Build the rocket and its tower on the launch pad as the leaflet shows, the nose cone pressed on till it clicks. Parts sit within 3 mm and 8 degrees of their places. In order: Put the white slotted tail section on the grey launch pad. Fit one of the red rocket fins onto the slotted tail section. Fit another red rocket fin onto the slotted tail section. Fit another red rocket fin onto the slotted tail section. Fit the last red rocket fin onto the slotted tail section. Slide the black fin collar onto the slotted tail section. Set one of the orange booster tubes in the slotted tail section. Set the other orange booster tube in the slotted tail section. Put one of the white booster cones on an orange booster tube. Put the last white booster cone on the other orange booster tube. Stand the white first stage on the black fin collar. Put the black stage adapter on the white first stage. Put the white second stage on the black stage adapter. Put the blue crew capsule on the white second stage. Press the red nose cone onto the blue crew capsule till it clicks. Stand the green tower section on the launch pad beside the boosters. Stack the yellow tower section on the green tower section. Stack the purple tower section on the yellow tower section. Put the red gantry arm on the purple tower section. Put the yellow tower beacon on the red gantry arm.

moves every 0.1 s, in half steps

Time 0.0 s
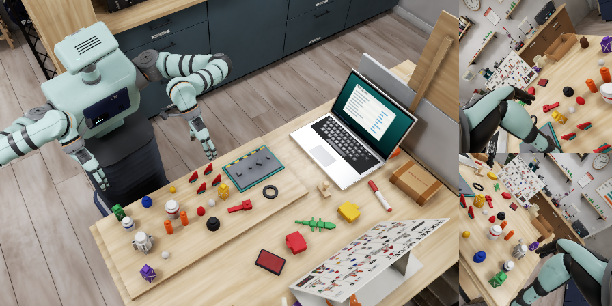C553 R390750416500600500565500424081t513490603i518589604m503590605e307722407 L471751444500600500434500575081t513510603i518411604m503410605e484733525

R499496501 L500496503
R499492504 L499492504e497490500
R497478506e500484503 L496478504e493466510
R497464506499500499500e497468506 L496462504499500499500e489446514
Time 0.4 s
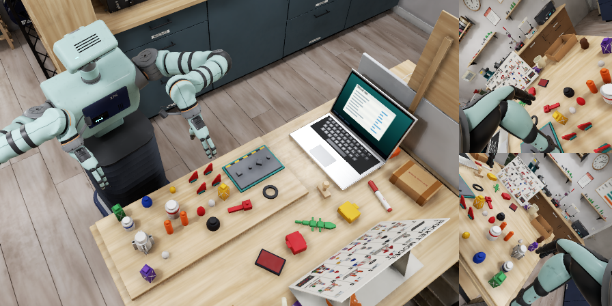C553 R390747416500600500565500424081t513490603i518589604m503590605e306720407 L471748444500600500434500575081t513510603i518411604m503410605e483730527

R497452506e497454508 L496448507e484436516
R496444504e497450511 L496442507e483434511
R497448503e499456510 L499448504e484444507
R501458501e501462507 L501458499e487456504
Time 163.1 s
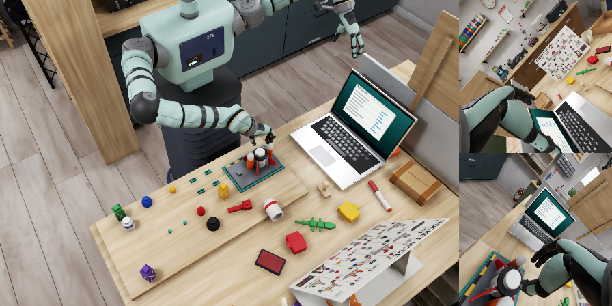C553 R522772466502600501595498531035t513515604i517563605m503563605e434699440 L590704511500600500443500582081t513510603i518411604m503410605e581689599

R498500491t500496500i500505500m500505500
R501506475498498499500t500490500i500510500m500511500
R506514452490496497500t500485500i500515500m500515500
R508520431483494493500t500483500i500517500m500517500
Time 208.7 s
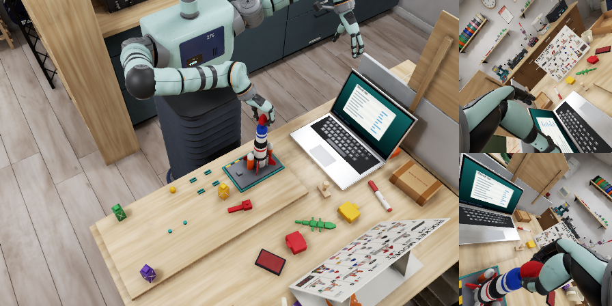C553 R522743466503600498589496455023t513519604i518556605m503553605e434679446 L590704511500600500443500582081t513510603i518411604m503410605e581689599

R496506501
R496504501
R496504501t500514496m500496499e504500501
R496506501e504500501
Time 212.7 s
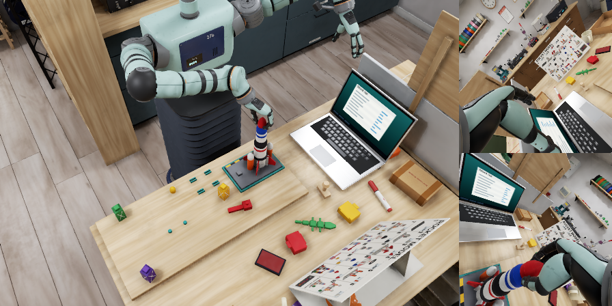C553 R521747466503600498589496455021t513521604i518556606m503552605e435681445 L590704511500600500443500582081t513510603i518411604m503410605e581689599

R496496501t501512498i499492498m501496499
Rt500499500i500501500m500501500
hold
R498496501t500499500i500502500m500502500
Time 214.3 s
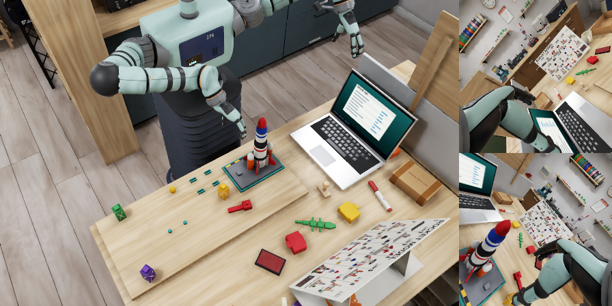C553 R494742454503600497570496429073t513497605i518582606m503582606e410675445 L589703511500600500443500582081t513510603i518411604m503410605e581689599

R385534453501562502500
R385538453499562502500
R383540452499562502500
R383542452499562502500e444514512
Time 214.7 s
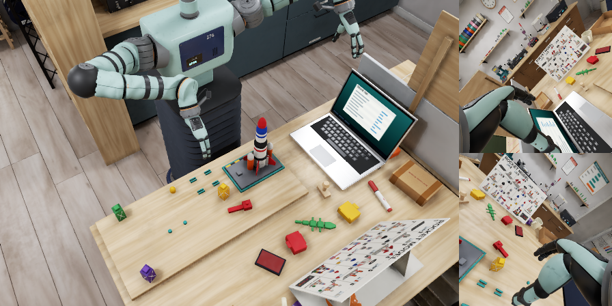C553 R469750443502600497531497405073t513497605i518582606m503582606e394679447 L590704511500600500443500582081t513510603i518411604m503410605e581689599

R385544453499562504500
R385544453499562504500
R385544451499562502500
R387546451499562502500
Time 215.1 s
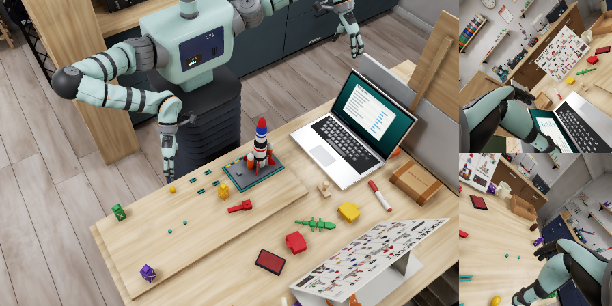C553 R444761432500600497484497401073t513497605i518582606m503582606e381684450 L590704511500600500443500582081t513510603i518411604m503410605e581689599

R387548453499562504500
R387548453499562504500
R387548453498562501500
R389550454498554501500
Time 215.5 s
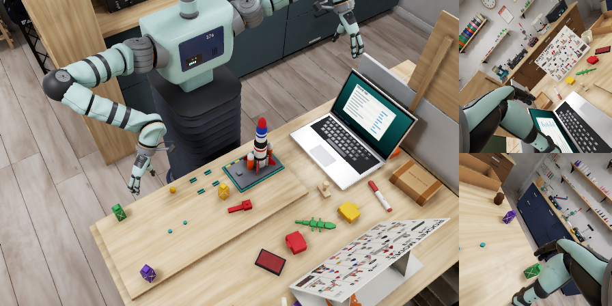C553 R419772421499600498441497419073t513497605i518582606m503582606e372689454 L590704511500600500443500582081t513510603i518411604m503410605e581689599

R392550457499544502500
R405544461499534502500
R422536468498524501500e483520507
R446526479498512501500e486518506
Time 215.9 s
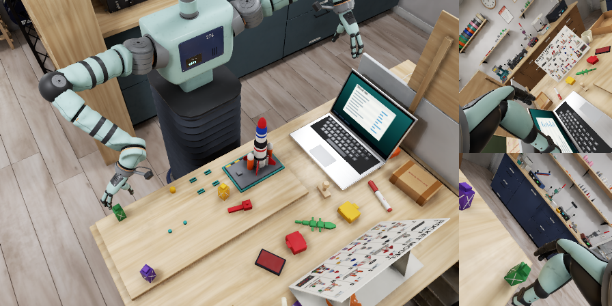C553 R399782412498600498422497437073t513497605i518582606m503582606e367693456 L589703511500600500443500582081t513510603i518411604m503410605e581689599

R467516490
R484508497
hold
hold
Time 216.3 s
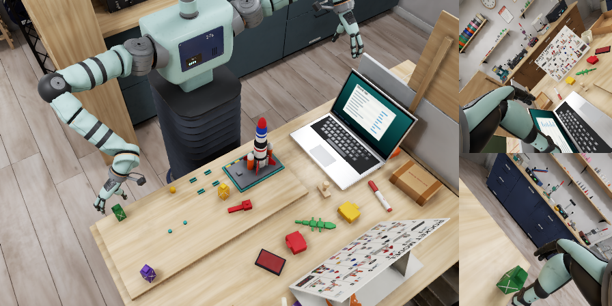C553 R395785410497600498421496439073t513497605i518582606m503582606e366695457 L589704511500600500443500582081t513510603i518411604m503410605e581689599

hold
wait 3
R501496502
hold
hold
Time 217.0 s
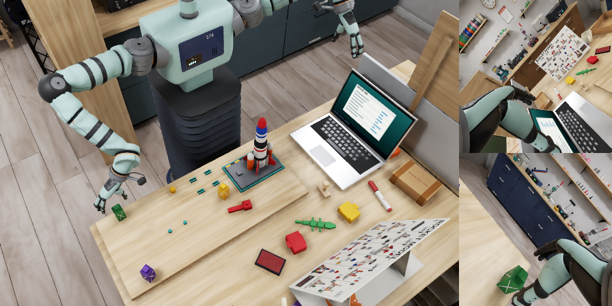C553 R395785410497600498421496439073t513497605i518582606m503582606e366695457 L589704511500600500443500582081t513510603i518411604m503410605e581689599

R502514501t500501500m500499500
R502530501t500507500i500495500m500493500
R500536500t500511500i500490500m500489500
R499534502t500511500m500489500
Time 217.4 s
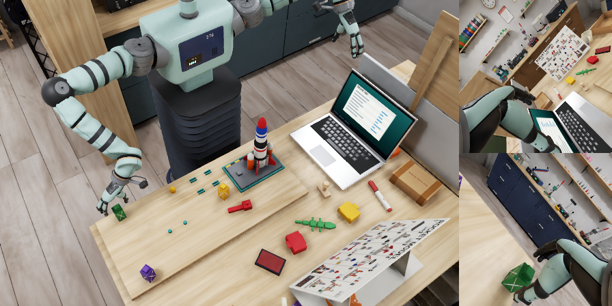C553 R395791410497600498421496439061t513503605i518576606m503576606e369697454 L589704511500600500443500582081t513510603i518411604m503410605e581689599

R499526502t500511500i500491500m500488500
R499516502t500510500i500491500m500488500
R499506502t500510500i500491500m500487500
Rt500510500i500489500m500492500
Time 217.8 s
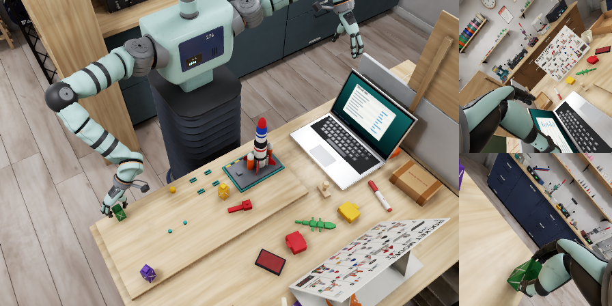C553 R395795410497600498421496439036t513515605i518565606m503561606e371699452 L589704511500600500443500582081t513510603i518411604m503410605e581689599

Rt500509500m500494500
Rt500499499i500492499m500499499
R499496502t500504498m500496498
R505486506t500513496i500491497m500494497
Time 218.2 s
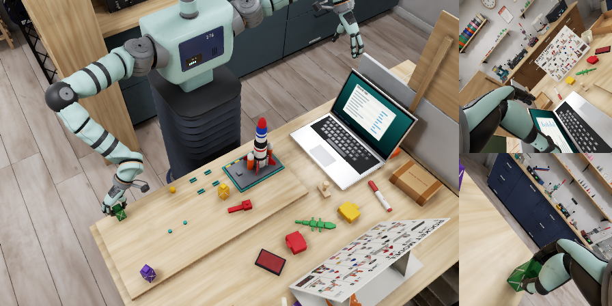C553 R395795410497600498421496439028t513517605i518557606m503557605e371699452 L589704511500600500443500582081t513510603i518411604m503410605e581689599

R516474509t502523493i500489496m500493497
R548474521500492500500t502523494i499488496m500493498
R585476536500480500500
R606478544500464500500t502521494m501492498e546494472
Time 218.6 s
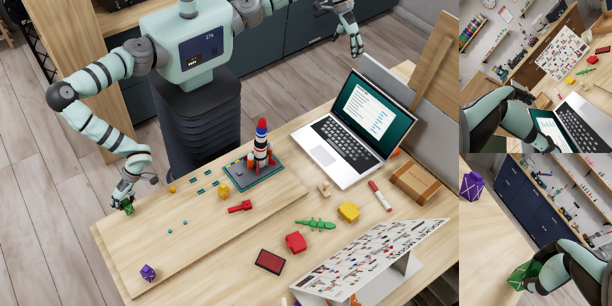C553 R406790415497600497426496433025t513520604i517557605m503557605e373698451 L589703511500600500443500582081t513510603i518411604m503410605e581689599

R615480547500454500500e551496469
R619482548500448500500e555502469
R619484550501444498500
R619484550501442498500
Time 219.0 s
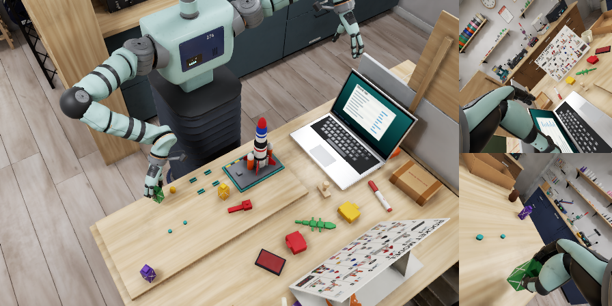C553 R432787425498600496457496410025t513520604i517557605m504557605e386697444 L590704511500600500443500582081t513510603i518411604m503410605e581689599

R619486550502442501500
R619486548502444499500
R619488548501442498500e581502481
R621490549501442498500
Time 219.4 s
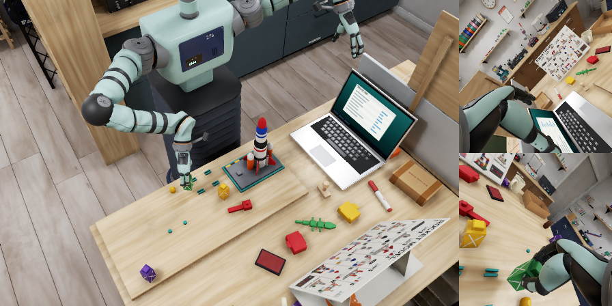C553 R459784436499600496500496400025t513520604i517557605m504557605e403699438 L590704511500600500443500582081t513510603i518411604m503410605e581689599

R621490549501442498500
R619494550501444498500
R617498548501446498500e578510498
R610502545501456498500e584514506
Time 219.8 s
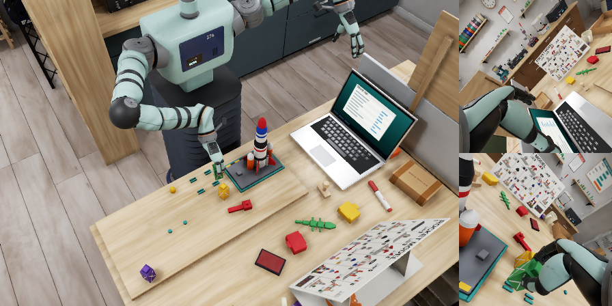C553 R486784447500600496541496409025t513520604i517557605m504557605e422701437 L590704511500600500443500582081t513510603i518411604m503410605e581689599

R597506540501470498500e575518508
R567512526501484496500e554518508
R537518515
R513508506501498498500
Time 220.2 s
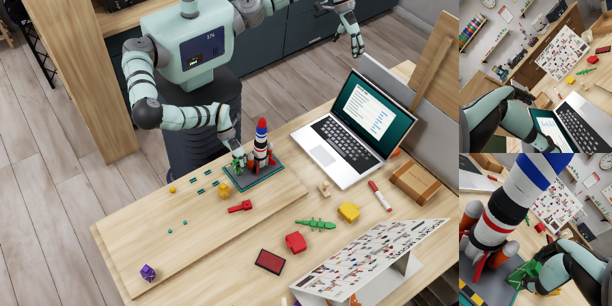C553 R502787453502600496554496416025t513520604i517557605m504557605e435704439 L590704511500600500443500582081t513510603i518411604m503410605e581689599

R499500502
hold
hold
hold
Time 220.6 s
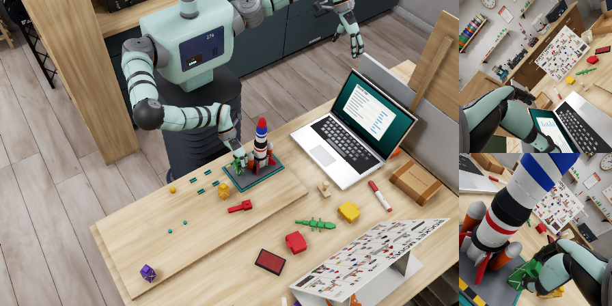C553 R502787454502600497554496416025t513520604i517557605m504557605e435705439 L590704511500600500443500582081t513510603i518411604m503410605e581689599

hold
hold
R496498499
Rt500521494m500492497
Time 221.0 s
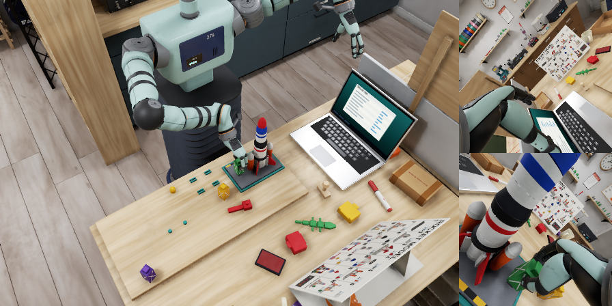C553 R502787454502600497554496416025t513520604i517557605m504557605e435705439 L590704511500600500443500582081t513510603i518411604m503410605e581689599

hold
hold
hold
R498498501500498500500
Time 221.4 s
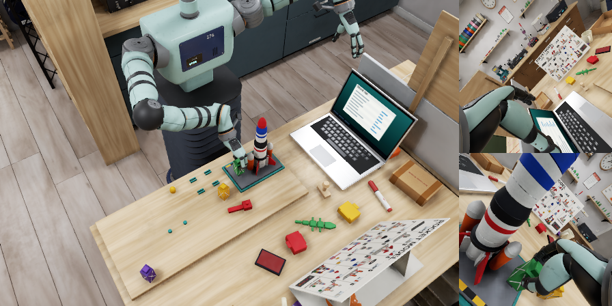C553 R502787453502600497554496416025t513520604i517557605m503557605e435705439 L590704511500600500443500582081t513510603i518411604m503410605e581689599

R499500502499494504500
R501502502499494504500
R499502502
R498502501500498500500
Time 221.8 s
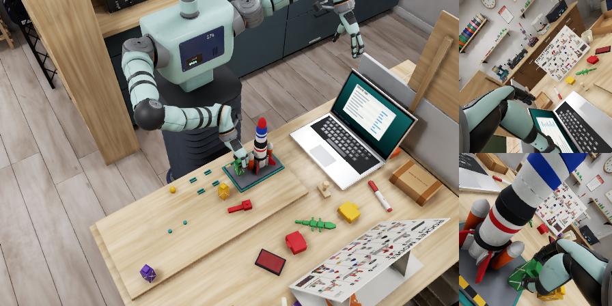C553 R502788454500600496557497418025t513520604i517557605m503557605e436706440 L590704511500600500443500582081t513510603i518411604m503410605e581689599

R498504501
R498504501
R496506501
R496506501
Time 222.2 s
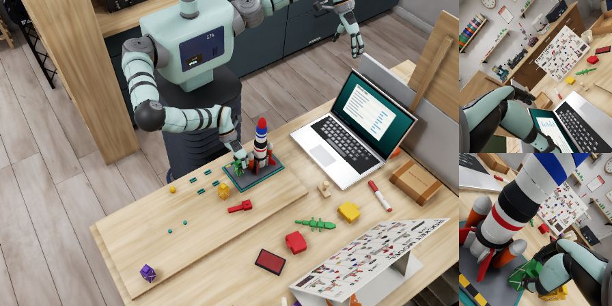C553 R502790454500600496558497418025t513520604i517557605m503557605e436707439 L590704511500600500443500582081t513510603i518411604m503410605e581689599

R496506499
R496506499
R496506501
R496504501
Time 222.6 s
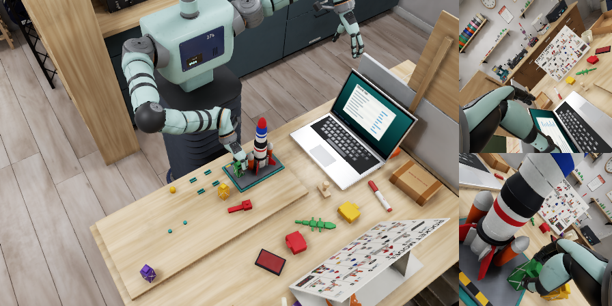C553 R502792453500600496558497418025t513520604i517557605m503557605e436708439 L590704511500600500443500582081t513510603i518411604m503410605e581689599

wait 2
Rt501516496i500491498m500494498
Rt500506499i500497499m500498499
R498496499t500499500i500501500m500501500
Rt500499500i500501500m500501500
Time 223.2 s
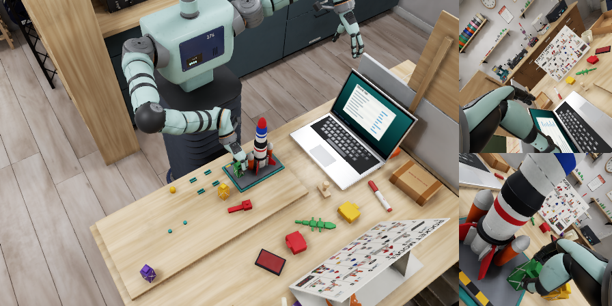C553 R502792453500600496558497418028t513518604i517558605m503558606e436708439 L590704511500600500443500582081t513510603i518411604m503410605e581689599

Rt500498500i500502500m500502500
Rt500498500i500502500m500502500
R496496501t500495500i500505500m500506500
R496484501t500490500i500511500m500511500
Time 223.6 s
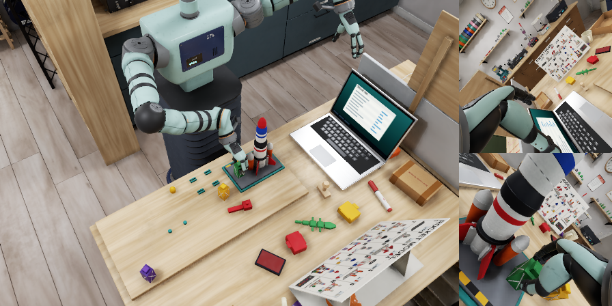C553 R502791453500600496558497418036t513514605i517562605m503562606e436708439 L590704511500600500443500582081t513510603i518411604m503410605e581689599

R494470498t500486500i500515500m500515500
R477462472501490498500t500484500i500518500m500517500
R456462439501478498500i500512500
R441474420501470498500e390468492
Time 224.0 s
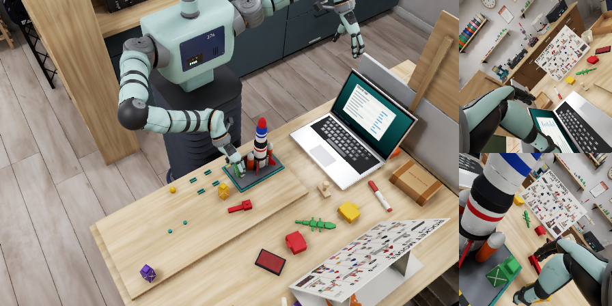C553 R496784444501600497566497425070t513498605i517581605m503580606e424703437 L590704511500600500443500582081t513510603i518411604m503410605e581689599

R437488416503466497500
R453500436502474499500
R472506462500488500500
R486504483500496500500
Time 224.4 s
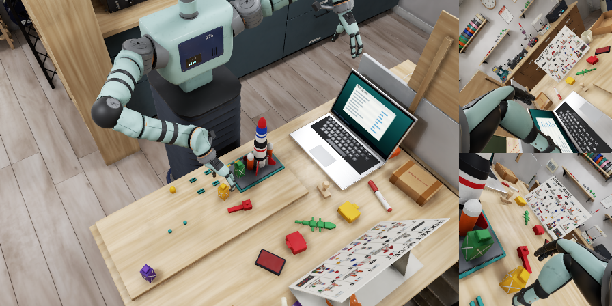C553 R487785432503600498577497437072t512497605i517581605m503581606e408700438 L589703511500600500443500582081t513510603i518411604m503410605e581689599

hold
hold
hold
R500514500t500502500i500498500m500499500
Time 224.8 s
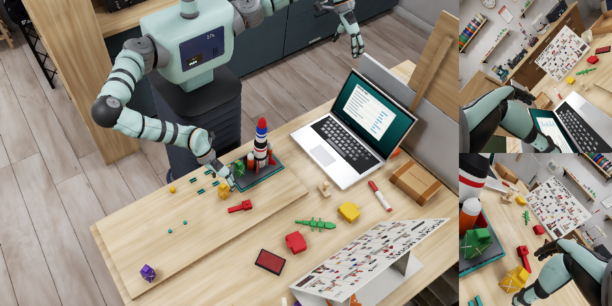C553 R488785432503600498577497437072t512497605i517581605m503581606e407700438 L590704511500600500443500582081t513510603i518411604m503410605e581689599

R500530500500502500500t500508500i500493500m500493500
R498536501t500512500i500489500m500489500
R498534501t500511500i501489500m500489500
R499526502t500511500i501489500m500488500
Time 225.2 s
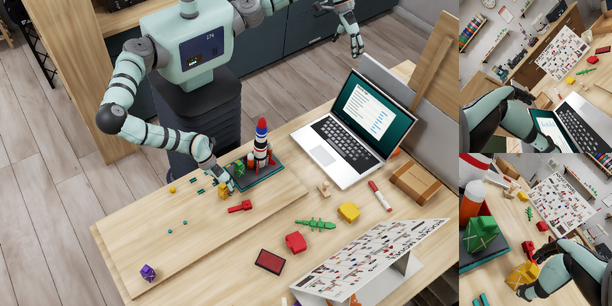C553 R488793432502600498577497436049t513508605i518569606m503570606e409706437 L590704511500600500443500582081t513510603i518411604m503410605e581689599

R499516502t500511500i500489500m500488500
R498506501t500510500i500488500m500487500
Rt500509500i500492500m500494500
Rt500508500i500494500m500494500
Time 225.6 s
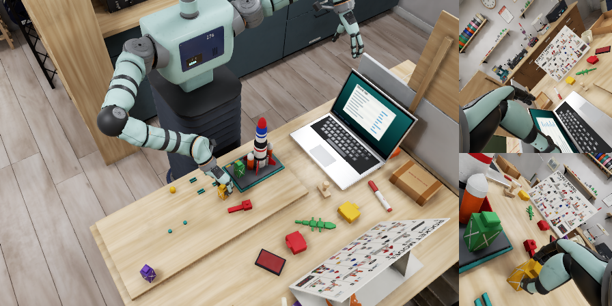C553 R488795432502600498577497436028t513518605i518558606m503558606e409708437 L590704511500600500443500582081t513510603i518411604m503410605e581689599

Rt500502499i500497499m500497499
R499496502t501510497i499492497m500494497
R499484502t502518495i499487496m500492497e500484500
R499466504499502498500t502522493i499487496e499472502
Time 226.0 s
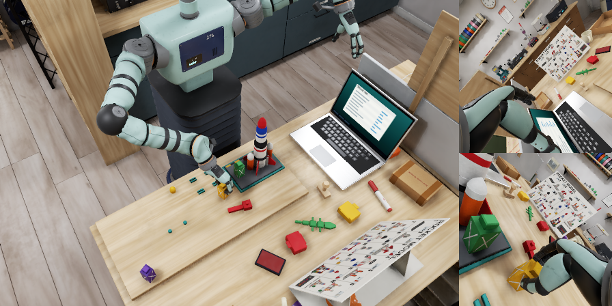C553 R488793432503600498577497436025t513518604i517556605m503556605e409707437 L590704511500600500443500582081t513510603i518411604m503410605e581689599

R505438512498510499500t502523493i500486496m501492498
R513412525500518500500
R529406548502524501500t501521494
R546412570500528500500e572440511
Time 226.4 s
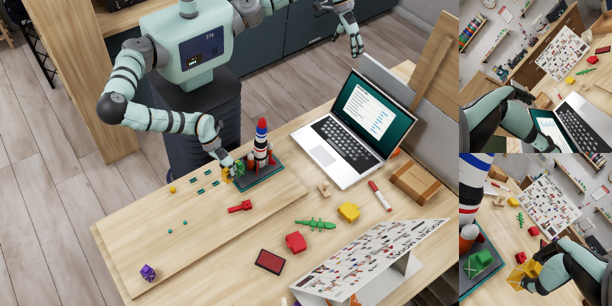C553 R493775439503600498566496425025t513519604i518556605m504556606e412696438 L589703511500600500443500582081t513510603i518411604m503410605e581688599

R551438580499528502500e598452515
R550470578499524502500
R534496554500514500500
R513516525500506500500
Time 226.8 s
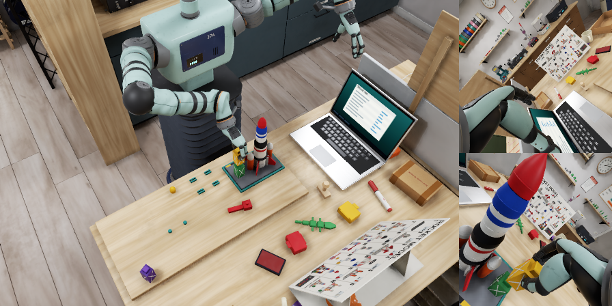C553 R502771453502600497555496416025t512519604i518556605m504556606e431690441 L590704512500600500443500582081t513510603i518411604m503410605e581689599

R502512509
R495502503
R496498501
hold
